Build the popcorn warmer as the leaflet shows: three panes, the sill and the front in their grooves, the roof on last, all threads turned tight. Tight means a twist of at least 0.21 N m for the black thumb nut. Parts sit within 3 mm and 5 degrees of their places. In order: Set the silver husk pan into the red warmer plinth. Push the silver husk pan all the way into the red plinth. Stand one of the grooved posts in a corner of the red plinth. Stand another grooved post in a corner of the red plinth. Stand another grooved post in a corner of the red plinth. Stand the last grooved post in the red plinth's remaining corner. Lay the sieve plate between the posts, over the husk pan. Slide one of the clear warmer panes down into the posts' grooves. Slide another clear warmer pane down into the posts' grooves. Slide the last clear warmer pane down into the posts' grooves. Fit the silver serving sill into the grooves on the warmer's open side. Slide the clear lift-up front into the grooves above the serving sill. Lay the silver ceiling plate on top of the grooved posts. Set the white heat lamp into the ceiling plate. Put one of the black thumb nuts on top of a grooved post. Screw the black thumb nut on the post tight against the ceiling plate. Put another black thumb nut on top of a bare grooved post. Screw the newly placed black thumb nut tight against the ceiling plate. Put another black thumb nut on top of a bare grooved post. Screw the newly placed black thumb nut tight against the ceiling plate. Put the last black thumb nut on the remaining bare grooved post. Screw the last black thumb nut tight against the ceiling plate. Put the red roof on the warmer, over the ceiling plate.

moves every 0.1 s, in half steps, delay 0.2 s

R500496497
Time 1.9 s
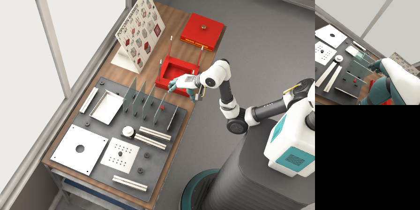C559 R550810441500600500411500546096t515488623i521606624m504606625r487607622l472604602e617826418

hold
R501498499503500500500
R500498503504498499500
R497498506507496499500
R495500510510494499500
R495500513513494499500
R495500518516494499500
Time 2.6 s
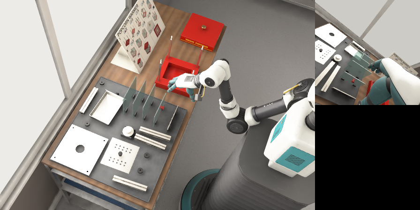C559 R550810443501600505410499543096t515488623i521606624m504606625r487607622l472604602e617826418

R495500521519492496500
R494500525523490495500
R492500529526488495500
R492500532527486494500
R493500537530486491500
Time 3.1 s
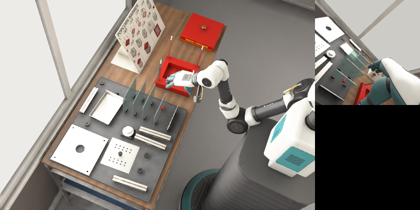C559 R548811450503597522407495535096t515488623i521606624m504606625r487607622l472604602e617826418

R493496539534486490500
R493496542536486488500
R493494545539484486500
R494492549544482483500
R496490551546482482500
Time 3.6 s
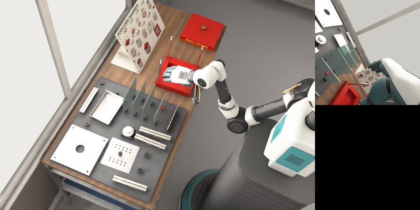C559 R546810463508586551402497521096t515488623i521606624m504606625r487607622l472604602e618826419

R496488551547482477500
R496482554549482473500
R497478552552484470500
R497476552555484468500
R497472549556482463500
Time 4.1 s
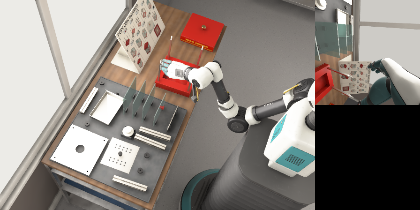C559 R545806479513554583401513507096t515488623i521606624m504606625r487607622l472604602e619827420

R497466547558484459500
R496464542558486456500
R495462538561486454500
R492458535562488449500
R492456529562490447500
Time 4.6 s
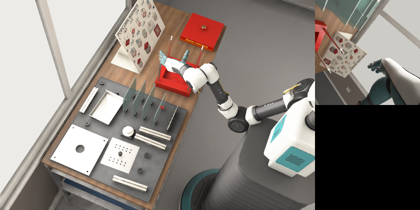C559 R544796492510500600412546509096t515488623i521606624m504606625r487607622l472604602e620828421

R488454522562492444500
R485456514564494442500
R481456507567496440500
R477460499565498438500
R473462492567500437500
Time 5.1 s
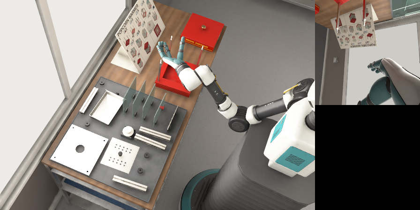C559 R539783498488445583443572540096t515488623i521606624m504606625r487607622l472604602e621828422

R469466485567502437500
R467472479570504434500
R463476472574504436500
R460478466576500450500
R464482465567488472500
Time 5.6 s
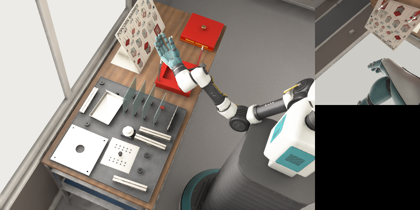C559 R529774493449424539484554583096t515488623i521606624m504606625r487607622l472604602e623829423

R469492461554476487500
R473504460541466494500
R472516455534460490500
R472528455530458485500e515506524
R473540457529460478500e514504520
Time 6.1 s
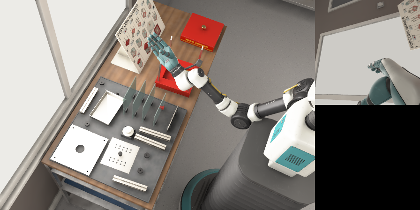C559 R519774481435425489469514594096t515488623i521606624m504606625r487607622l472604602e626831428

R474546455533466471500
R482536454548476469500
R489528453566486468500
R494522456582494470500
R500524462587496473500
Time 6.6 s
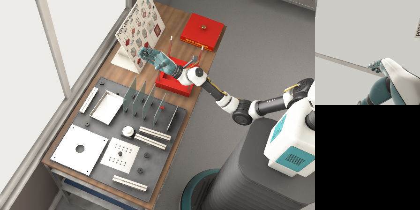C559 R513786468427456447446490583096t515488623i521606624m504606625r487607622l472604602e628831433

R502530470588498474500
R506534480583496477500
R512538489577496477500
R517542498573496475500
R521540505569494477500
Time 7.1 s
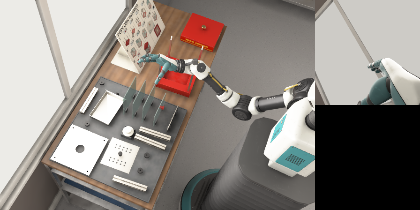C559 R514798462426521436436449557096t515488623i521606624m504606625r487607622l472604602e629829439

R522536512563492479500
R524536516559492481500
R524532516551494482500
R525528518546494482500
R526524519542494483500
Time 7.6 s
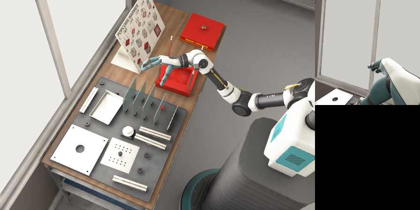C559 R520811467438565457423440522096t515488623i521606624m504606625r487607622l472604602e629828443

R526520519537494484500
R525518518530494485500
R521514516526494487500
R518510513523494489500
R515506510519496491500
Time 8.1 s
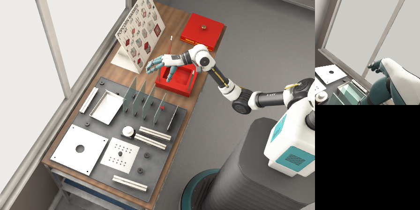C559 R527818473450583477414448499096t515488623i521606624m504606625r487607622l472604602e629827445

R513504507513498493500
R510502505509498495500
hold
hold
hold
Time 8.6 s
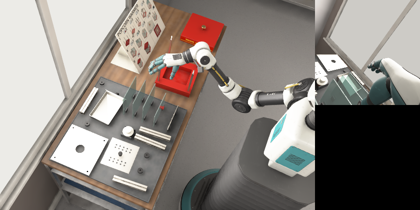C559 R530820476455588485412454492096t515488623i521606624m504606625r487607622l472604602e629826446

hold
hold
R502494496
R502494493
R502494493
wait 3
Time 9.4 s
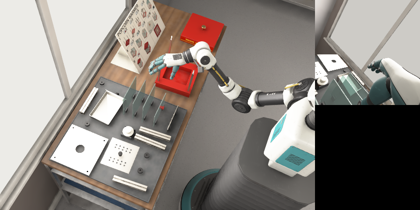C559 R530819475455588485412454492096t515488623i521606624m504606625r487607622l472604602e629826446

Rr500499500
Ri501500500m501500500r500482501l500494503
Ri502500500r501452490l503467506
Rm502500500r502437461l507440489
Ri502500500r502455449l507443460
Rl502469455
Rr501498480l501494469
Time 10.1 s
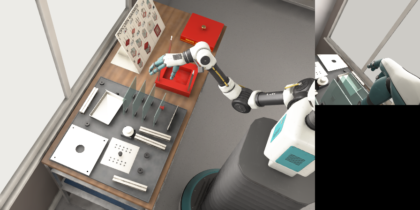C559 R530819475455588485412454492096t515488623i523606624m506606625r489542588l478545592e629826446

Rl500501491
Rr500500495l501500496
Rr500500498 B500498504
B500495511
B500492520
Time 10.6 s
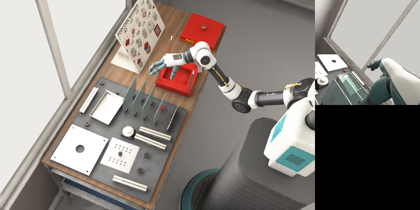C559 R529819475455588485412454491096t515488623i524605624m506606625r490540567l479539561e628826446

B499489529
B499485538
R502496496501500501500 B500481547
R501496499 B500478553
B500476559
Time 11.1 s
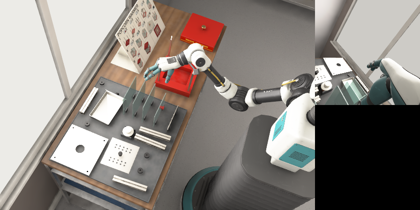C559 R521819465457588480414454481096t515488623i524605624m506606625r490540567l479539560e623826449

B500474565
B500472570
B500470574
B501469578
B501468580
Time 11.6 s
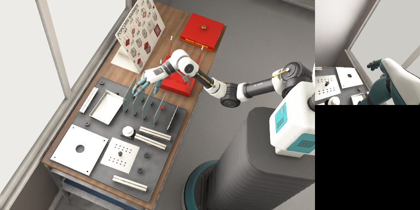C559 R508819444464588470421454460096t515488623i524605624m506606625r490540567l479539560e611826453

B501467581
B500467581
B500467581
B501468579
B501470575
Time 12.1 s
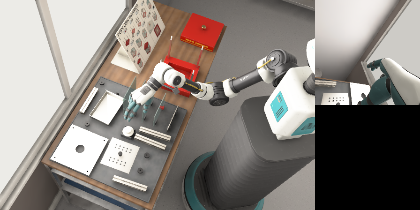C559 R500819413475588460437454437096t515488623i524605624m506606625r490540567l479539560e595826454

B500471572
B500473568
B500476561
B500478555
B500480549
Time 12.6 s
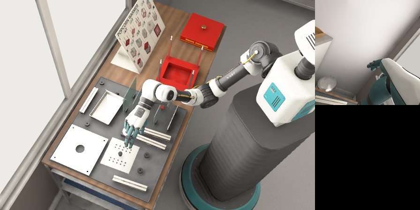C559 R500819386486588455456454423096t515488623i524605624m506606625r490540567l479539560e581826450

B500483542
B500487532
B500490524
B499494516
hold
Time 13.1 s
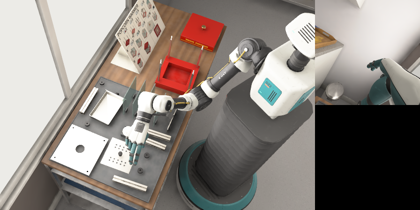C559 R503819372493588453468454418096t515488623i524605624m506606625r490540567l479539560e574826447

hold
hold
hold
hold
hold
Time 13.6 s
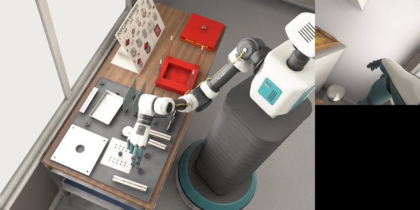C559 R504819371493588453469454417096t515488623i524605624m506606625r490540567l479539560e574826447

hold
hold
hold
R500496514501500501500t500510501i500486501m500489500
R495496532504502502500t500512501i500485501m500488500
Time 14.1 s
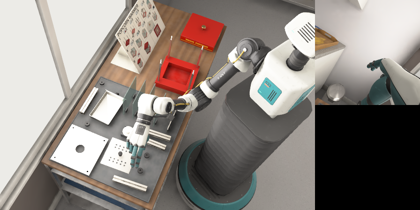C559 R504819371493588453468454417096t515488623i524605624m506606625r490540567l479539560e574826447

R487498559507502502500t500513501i500487500m500488500
R481498584510504502500t500512500i500489500m500488500
R476498608513504502500t500513500i500488500m500488500
R474500618513504502500t500512500i500488500m500488500
R472506622516506502500t500512500i500494500m500488500
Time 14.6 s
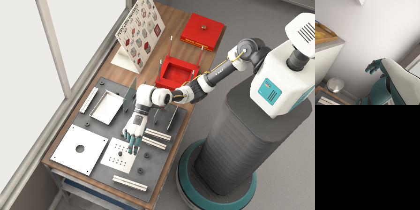C559 R499819389491591460467459415064t515507624i524584626m506587625r490540567l479539560e569826464

R474510621516506502500t500509500i500495500m500495500
R474516618514506503500t500502500m500495500
R473522617514504503500t500502500m500497500
R473528617516504502500t500505499i500496499m500495499r500500499l500500499
R473532617514506500500t500502500i500499500m500498500
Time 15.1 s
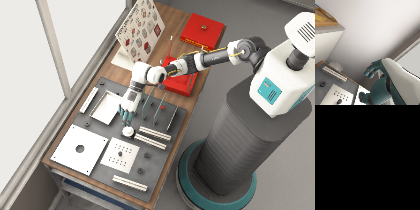C559 R491824421487595473464470412043t515517624i524575625m506576625r490540567l479539560e565816499

R474538615513506502500t500508499i499496499m500496499r500500499
R473542614514506503500t500498500i500501500m500501500
R473546611514504503500t500498500r500500501
R473550611514504503500
R474554610513506502500
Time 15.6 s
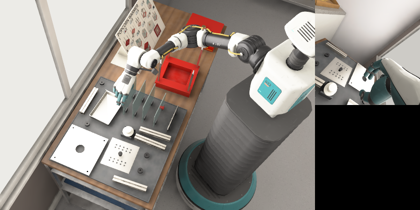C559 R484835452484598485460480411038t515521624i524573625m506573625r490540566l479539559e568796523

R474560607513506502500
R476564605516504502500
R477568598513504502500
R481578581510504502500
R485588563510504502500
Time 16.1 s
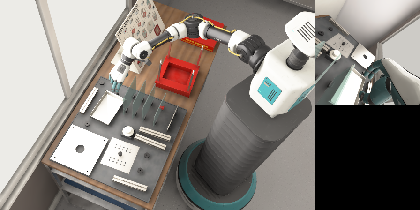C559 R476852481482598497456489411040t515520624i524574625m506574625r490540566l479539559e569791527

R493592537
R499590517
R501568501
R503542497
R503518497
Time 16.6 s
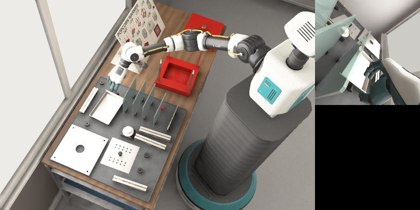C559 R474875491482598501455493411040t515519624i524574625m506574625r490540566l479539559e568806516

hold
hold
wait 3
R501494499
hold
hold
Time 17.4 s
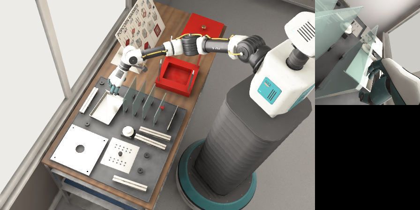C559 R474877491481598501455493411040t515519624i524574625m506574625r490540566l479539559e568808514

R501496499
hold
hold
R504504499
R504512499499500501500
R504526499497498503500
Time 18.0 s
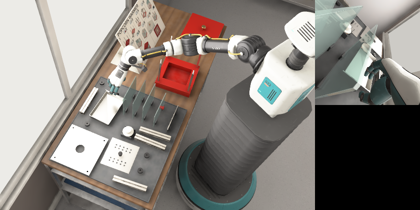C559 R474877491481598502455493411040t515519624i524574625m506574625r490540566l479539559e568808513

R503534500497498503500
R503538500
R503536497499500501500
R503526497
R504514499
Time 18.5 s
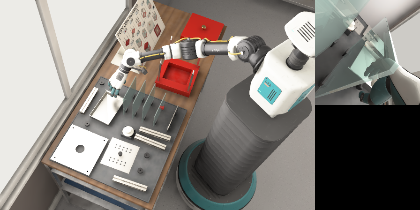C559 R474886492480598499456490411040t515519624i524574625m506574625r490540566l479539559e565811506

R504504499
hold
hold
Rt500505500i500496500m500496500
hold
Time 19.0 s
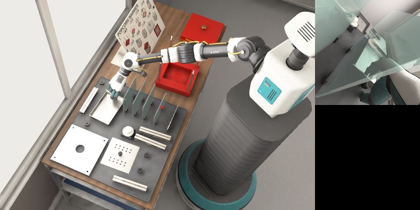C559 R474890491480598499456490411040t515519624i524574625m506574625r490540566l479539559e563811503

Rm500496500
Rt500504500i500496500m500496500
Rm500496500
Rt500503500i500496500m500496500
Rt500503500i500496500m500496500
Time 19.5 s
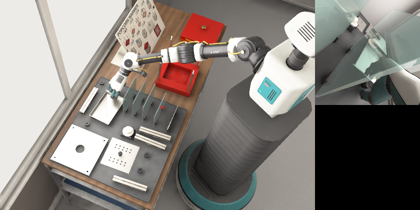C559 R474890491480598499456490411027t515526624i524568625m506568625r490540566l479539559e563811503

Rt500503500m500496500
Rt500503500i500496500m500496500
Rt500504500i500501500m500501500
hold
Rt500505499i499497500m500496499r500500499
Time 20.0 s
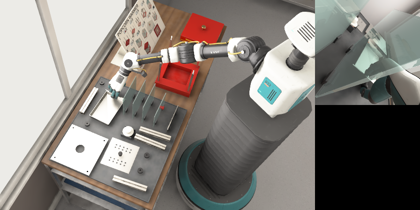C559 R473890491480598499456490411020t515529624i524564625m506564625r490540566l479539559e563811503

Rt501517495i499490498m500490497r500500497l500501498
Rt503527489i498484495m500484494l501500497
R504492499t503529487i498484494m499485493r500500497l501501497
R504484499t503530487i497484494m499484493r500500497l501501497
R504470499r500500497
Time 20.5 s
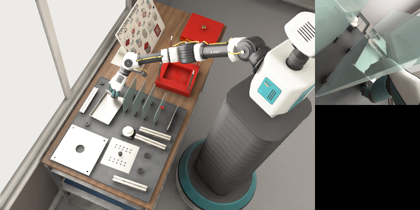C559 R474890491480598499456490411016t516532624i524563625m507563625r490540563l479539557e564811504

R504452499r500500497l500500498
R504438499r500500497l500500498
R504442499
R504458496i498483494m499482492r500501497l500501498
R504478496
